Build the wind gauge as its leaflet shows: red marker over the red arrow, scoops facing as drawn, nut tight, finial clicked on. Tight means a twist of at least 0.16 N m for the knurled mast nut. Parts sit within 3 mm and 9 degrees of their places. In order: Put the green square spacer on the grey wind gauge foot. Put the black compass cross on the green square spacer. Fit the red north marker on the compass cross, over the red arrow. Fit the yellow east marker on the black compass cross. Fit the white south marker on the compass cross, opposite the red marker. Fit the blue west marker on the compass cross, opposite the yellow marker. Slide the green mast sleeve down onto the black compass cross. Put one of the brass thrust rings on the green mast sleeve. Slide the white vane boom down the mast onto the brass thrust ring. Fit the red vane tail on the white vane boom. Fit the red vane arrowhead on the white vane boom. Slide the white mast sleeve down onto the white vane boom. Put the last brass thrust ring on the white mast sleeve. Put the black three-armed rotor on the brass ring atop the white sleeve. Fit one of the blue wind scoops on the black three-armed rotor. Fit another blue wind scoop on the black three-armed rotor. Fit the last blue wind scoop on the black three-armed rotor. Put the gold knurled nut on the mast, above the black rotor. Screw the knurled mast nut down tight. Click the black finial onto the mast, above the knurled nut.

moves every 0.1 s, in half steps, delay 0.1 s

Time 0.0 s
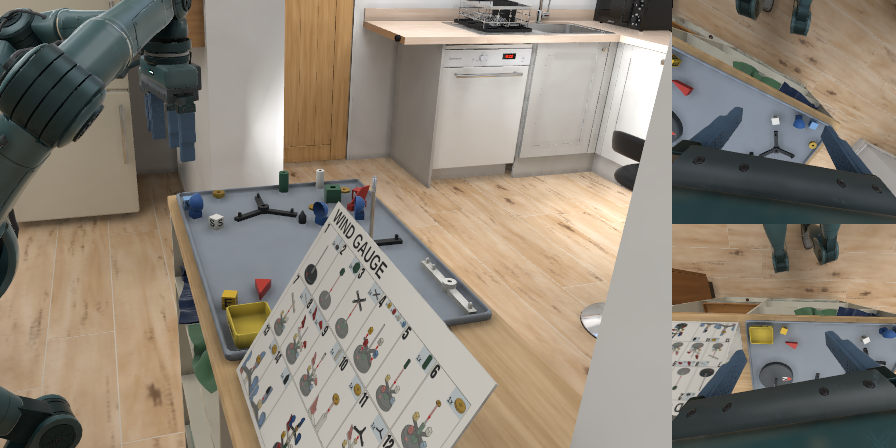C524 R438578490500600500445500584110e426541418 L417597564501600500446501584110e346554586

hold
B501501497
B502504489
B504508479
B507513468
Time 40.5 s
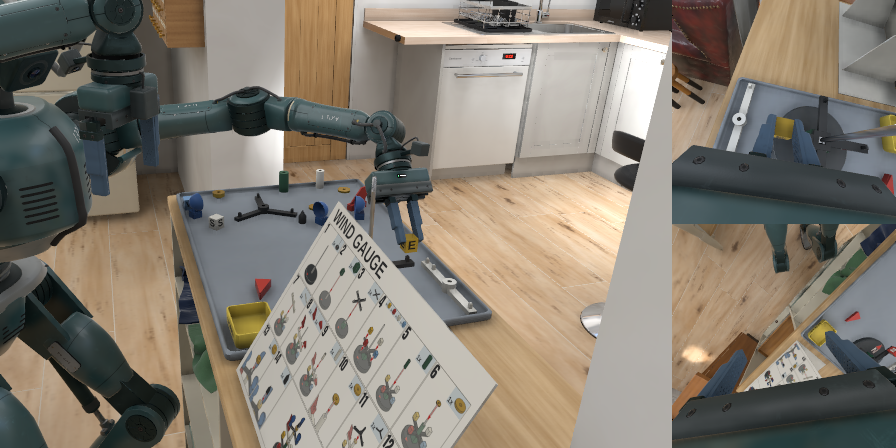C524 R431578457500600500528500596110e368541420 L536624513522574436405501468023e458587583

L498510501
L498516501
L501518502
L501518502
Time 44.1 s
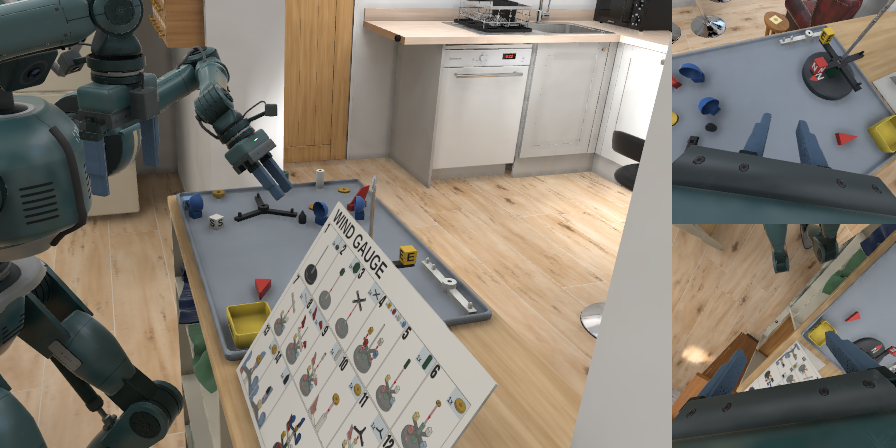C524 R431578457500600500528500596110e368541420 L477620554565573479471499404036e424577638

hold
hold
B499502506
B495508521
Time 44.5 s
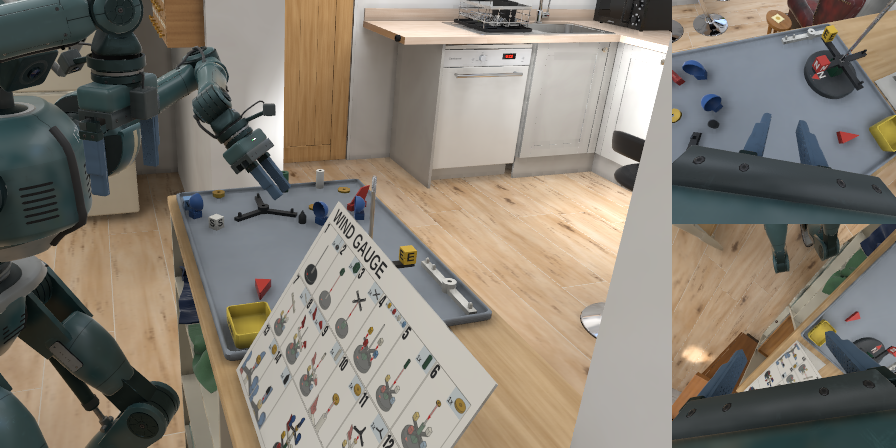C524 R431578457500600500528500596110e368541420 L477620554565573480471500404036e424578638

B491515539
B487521552
B487522554
B489519547
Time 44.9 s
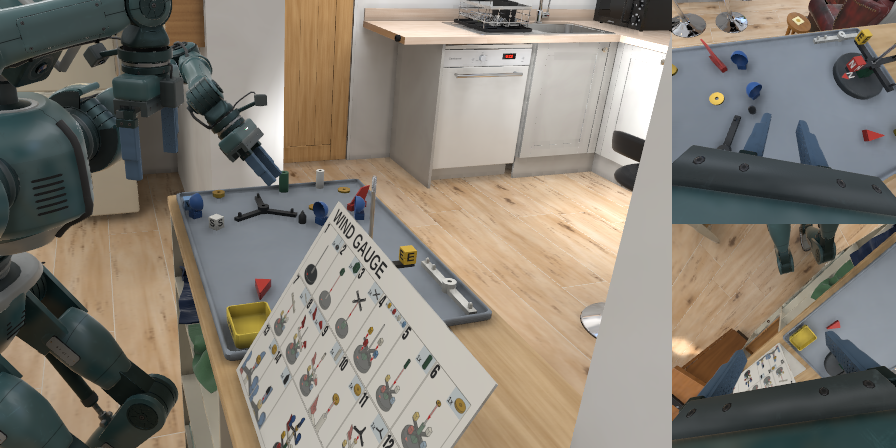C524 R437578476500600500516500599110e377541428 L470620577567573489483500401036e410577651

B493512532
B497505515
B498506514
B496512528
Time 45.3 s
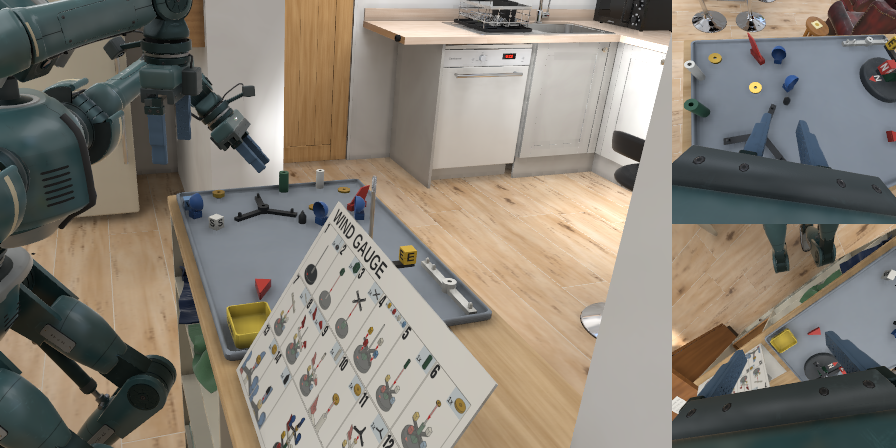C524 R439578488500600500508500600110e385541438 L464620593568573494492500400036e395578664

B493520545
B491524554
B492523551
B494517540
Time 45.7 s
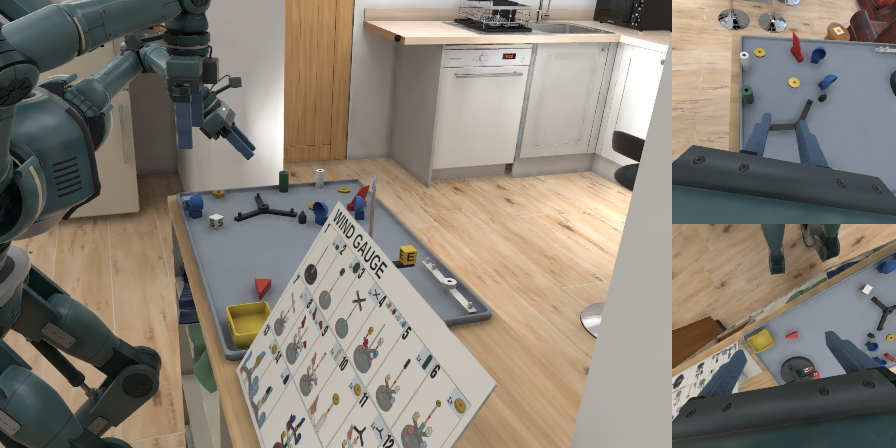C524 R443578510500600500494500600110e395541451 L453620617568573503505500400036e377578676

B497509522
B498505512
B499509519
B498517537
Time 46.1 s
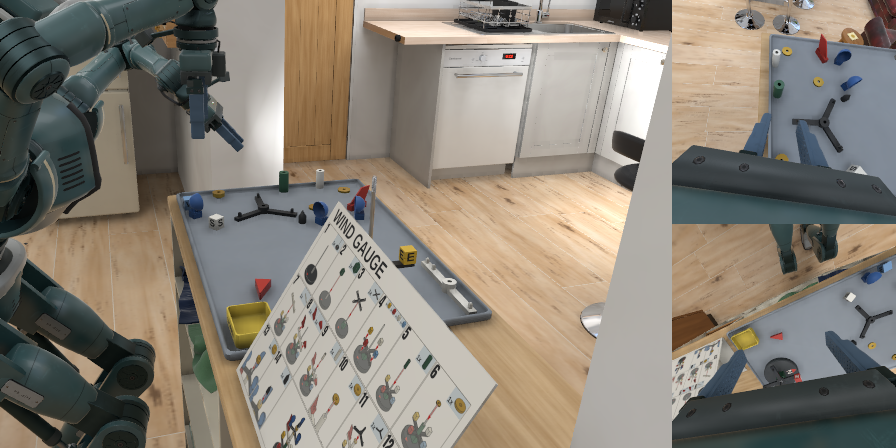C524 R443578521500600500487500599110e401541460 L446620628567573508512500401036e364578683

B497524551
B496526555
B497522548
B498515534
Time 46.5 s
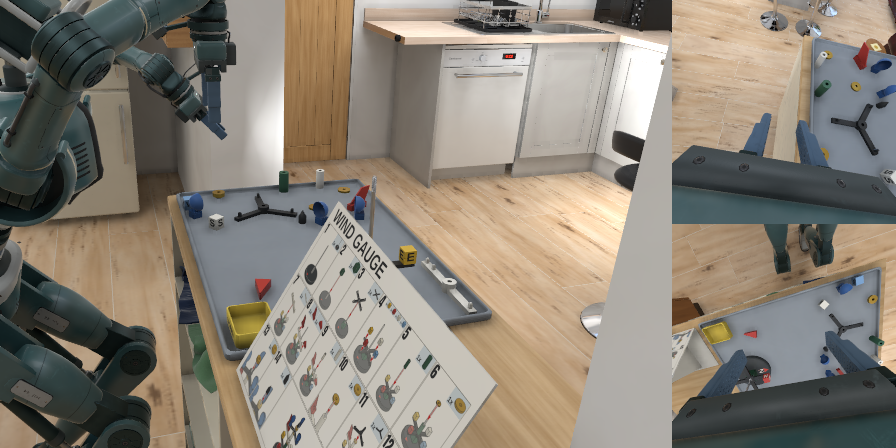C524 R444578546500600500472500596110e410541477 L431620652565573518527500404036e344578693

B499507515
hold
hold
hold
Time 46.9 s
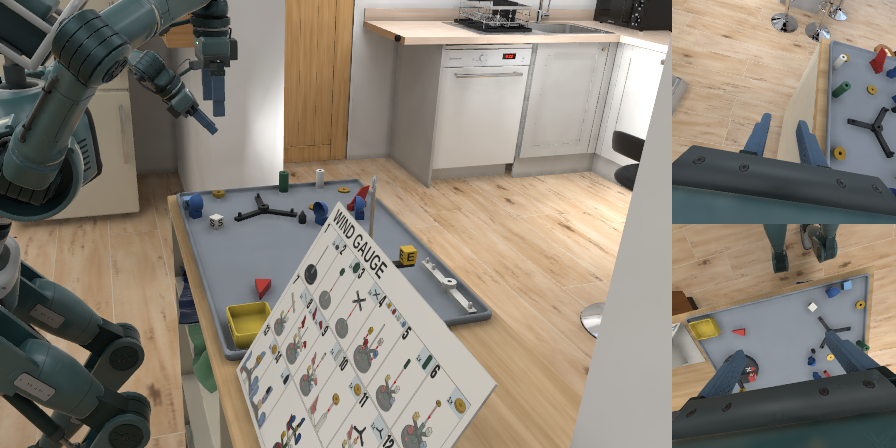C524 R443578552500600500468500595110e413541486 L426620658565573521531500405036e334578697

hold
hold
hold
R497516507498514501460
R496534515500532503460
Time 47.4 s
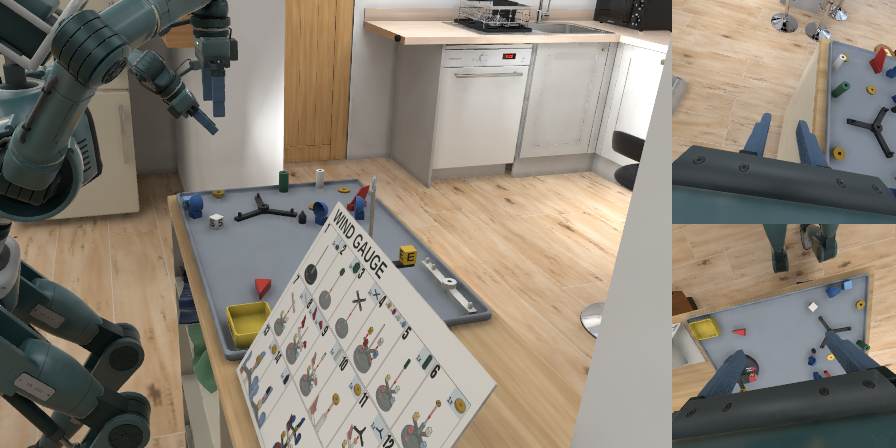C524 R443578552500600500470500595110e413541485 L426620658565573521531500405036e334578697

R495548521499548506460e515508507
R492556523500560507460e520512508
R492556523500566507460e524516505
R492550523502568506460
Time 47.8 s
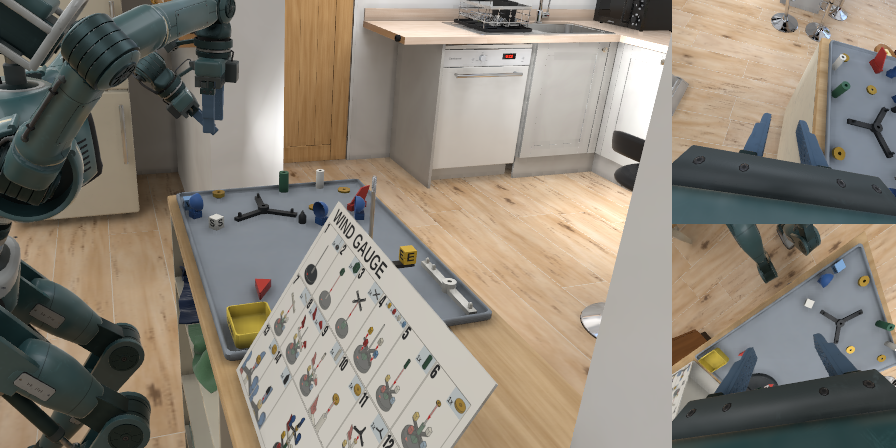C524 R442589557496600500508500600075e416542487 L426620658565573521531500405036e334577697

R494548522502568506465e514512502
R494546522502568506500e516514501
R495544521505568506500e507508500
R495544521506568505500e508508497
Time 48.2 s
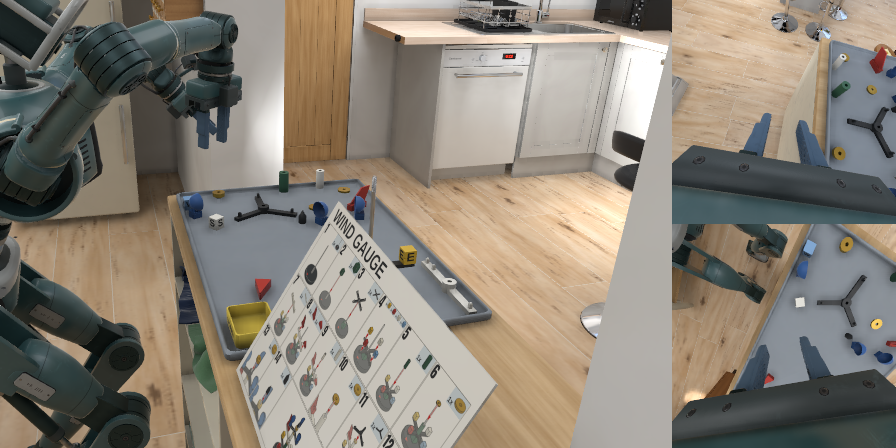C524 R441599562492600505556500583039e420545488 L426620658565573521531500405036e334578697

R494544522505568504500e509510496
R496544522505568504500e508508497
R498544521508568504500e509510496
R498542521507568503500e504506499
